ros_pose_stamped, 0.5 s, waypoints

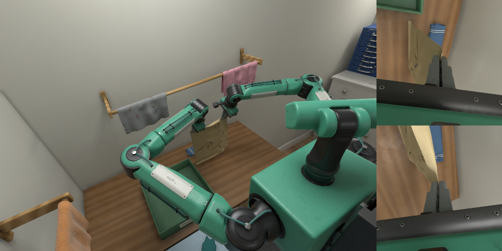R 650 -110 1082, 43 1 -90, 90 0 43, 2. L 648 97 1079, 43 0 -90, 90 -1 43, 2. Base. Camera -105 431 1730, 74 -30 -60, -46 -88 -13
right_pose: {position: {x: 0.6501, y: -0.1103, z: 1.0824}, orientation: {x: 0.688, y: 0.691, z: 0.159, w: 0.154}}
right_gripper: {position: 0.0021}
left_pose: {position: {x: 0.6482, y: 0.0973, z: 1.0794}, orientation: {x: 0.692, y: 0.687, z: 0.157, w: 0.155}}
left_gripper: {position: 0.0019}
base: {forward: 0.0000, left: 0.0000, turn_left: 0.000}

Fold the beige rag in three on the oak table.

right_pose: {position: {x: 0.6292, y: -0.1102, z: 1.0653}, orientation: {x: 0.688, y: 0.691, z: 0.159, w: 0.154}}
right_gripper: {position: 0.0035}
left_pose: {position: {x: 0.6267, y: 0.0975, z: 1.0636}, orientation: {x: 0.691, y: 0.688, z: 0.154, w: 0.158}}
left_gripper: {position: 0.0039}
